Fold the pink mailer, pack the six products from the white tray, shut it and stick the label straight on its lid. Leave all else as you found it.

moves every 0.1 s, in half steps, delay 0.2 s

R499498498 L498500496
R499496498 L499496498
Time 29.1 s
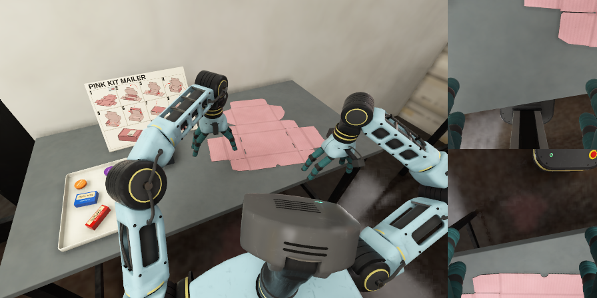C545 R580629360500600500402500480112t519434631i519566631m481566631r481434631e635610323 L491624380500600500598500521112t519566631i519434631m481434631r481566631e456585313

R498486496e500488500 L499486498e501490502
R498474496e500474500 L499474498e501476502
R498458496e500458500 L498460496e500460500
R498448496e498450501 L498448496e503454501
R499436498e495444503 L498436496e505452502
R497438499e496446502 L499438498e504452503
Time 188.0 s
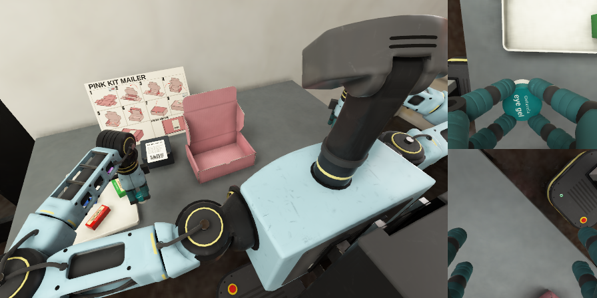C545 R598624398501600500463501407102t519441631i519559631m481558631r481441631e662590364 L433645347500600500459500591011t519513630i519486630m481487630r481513630e424592271

L538498528500476500500i501516493m501514493r501483492
L575498557500450500500i501516493m501514493r501483492
L604498581500432500500i501516493m501514494r501483493
L610496584500428500500i501516493m501514494r501483492
L610496584502428499500i501516493m501514494r501483492
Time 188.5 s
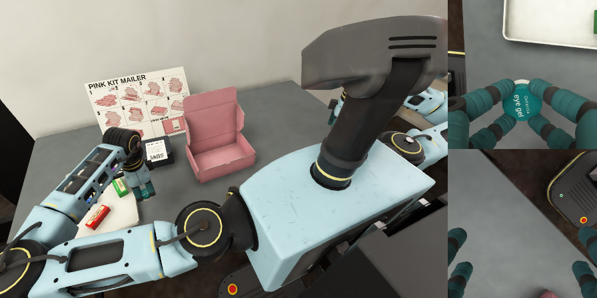C545 R598624398501600501463501407102t519441631i519559631m481558631r481441631e662590364 L440645353500600500443500582011t519513630i519486630m481486630r481513630e422590282

L609496582502426499500i501516493m501514494r501483492e509476632
L610496584502426499500i501516493m501514494r501483492e520472633
L610496584502426499500i501516493m501514494r501483492
L610496584502428499500i501516493m501514494r501483492
L610496584504428498500i502516493m502514494r501483492
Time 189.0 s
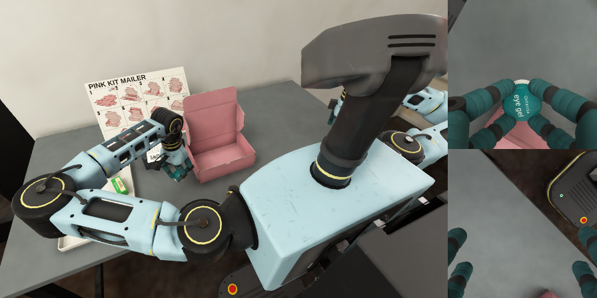C545 R598624398501600500463501407102t519441631i519559631m481558631r481441631e662591364 L464644372499600499408500539011t519513630i519486630m481486630r481513630e424584311

L609496582504426498500i502516493m502514494r502483492
L609498582504426498500i502516493m502514494r502483492
L606508580504428498500i502516493m502514494r502483492
L598522572504436498500i502516493m502514494r502483492e580502586
L569556546502456499500i502516493m502514494r502483492
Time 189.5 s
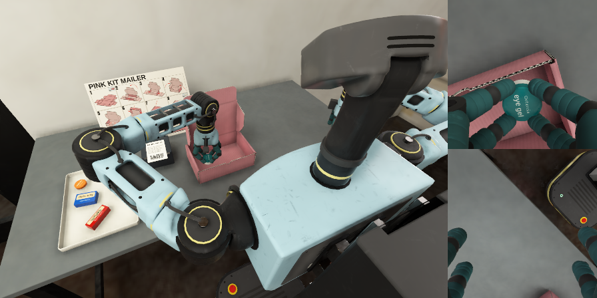C545 R598624398501600500463501407102t519441631i519559631m481558631r481441631e662591364 L488644391499600499401499484011t519513630i519486630m481486630r481513630e439583337

L538588519502476499500i502516493m502514494r502483492
L513600500i502516493m502514494r502483492
L500594496i502516493m502514494r502483492
L498572496i502516493m502514494r502483492
L499550498i502516493m502514494r502483492
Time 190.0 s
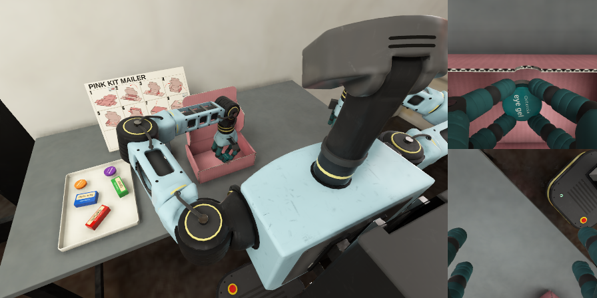C545 R598624398501600500463501407102t519441631i519559631m481558631r481441631e662591364 L500659399499600499409499459011t519513630i519486630m481486630r481513630e448589346

L499526498i502516493m502514494r502483492
L499510498502500499500i502516493m502514494r502483492
Li502516493m502514494r502484492
Li502516493m502514495r502484493
Li502516493m502514495r502484493
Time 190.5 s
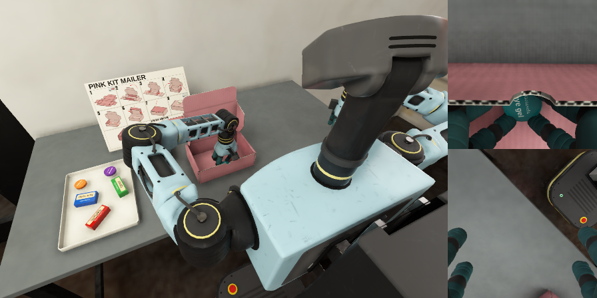C545 R598624398501600500463501407102t519441631i519559631m481558631r481441631e662591364 L500667399500600500409500459011t519513630i519486630m481487629r481513630e448592346

Lt499494497i502512495m502510496r502487495
L498504496t500498500i501504499m501504499r501496499
L498498496t500501500i500499500m500499500r500501500
L498474496t500503500i500497500m500497500r500503500
L499442498t499504500i500496500m500496500r500504500
L499406498
L493390495
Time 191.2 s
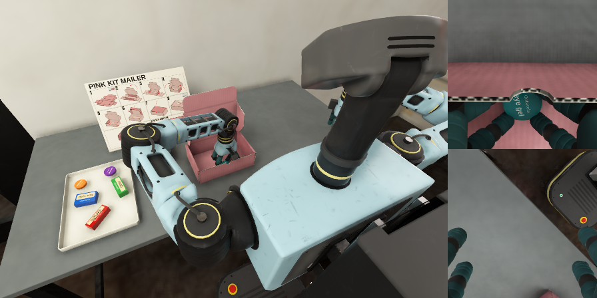C545 R598624398501600500463500407102t519441631i519559631m481558631r481441631e662591364 L500663399500600500409500459018t520516630i519482630m481483630r481517630e447591346

L460402482t500502500r500502500
L422428469500502500500i500499500m500498500r500502500
L388462457t500503501i500498501m500498501r500502501
L371484450498502501500m500498501r500502501
L365498446498502501500m500498501e434498405
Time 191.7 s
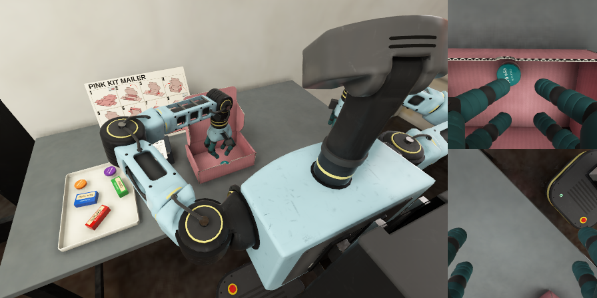C545 R598624398501600500463500407102t519441631i519559631m481558631r481441631e662591364 L490645395500600501408501460023t519519630i519481630m481481630r481519631e439583337

L362500445498504501500r500501500
L362502445i500499500
L362502445498504501500
L362502445
L362502445
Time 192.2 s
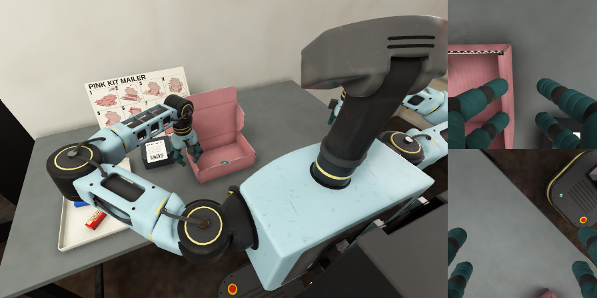C545 R598624398501600500463500407102t519441631i519559631m481558631r481441631e662591363 L460645384501600501407501462026t519521631i519479631m481479631r481521631e425584314

L365504446498502501500
L365504446499504503500
L362502445
L362502445499504503500
L364502444e500504453
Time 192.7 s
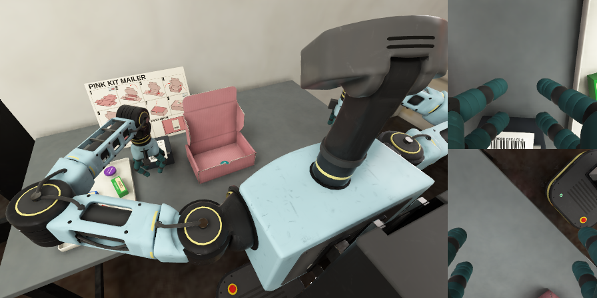C545 R598624398501600500463501407102t519441631i519559631m481558631r481441631e662591364 L429645372501600501407501464026t519521631i519479631m481479631r481521631e421588296

L364504444e500502464
L364502444499502503500
L370502448
L411500463499502503500
L455500480
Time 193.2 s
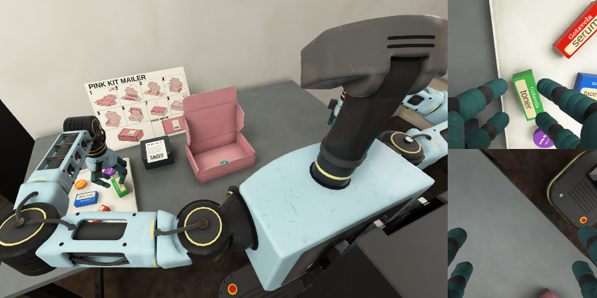C545 R598624398501600500463501407102t519441631i519559631m481558631r481441631e662590364 L400646361501600500406501466026t519521631i519479631m481479631r481521631e421589287

hold
hold
hold
B500501499
B503509489
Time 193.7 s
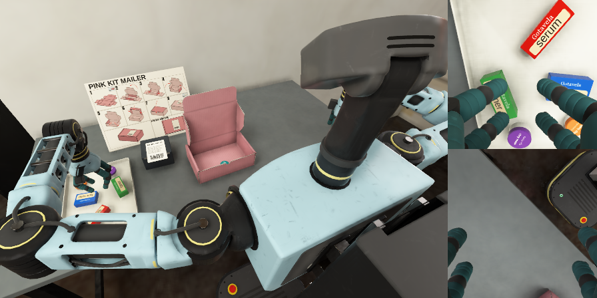C545 R598624398501600500463501407102t519441631i519559631m481558631r481441631e662590364 L394646359500600500406500467026t519521631i519479631m481479631r481521631e421589287

B508523472
B512536455
B514542448
B514540451
B510530463
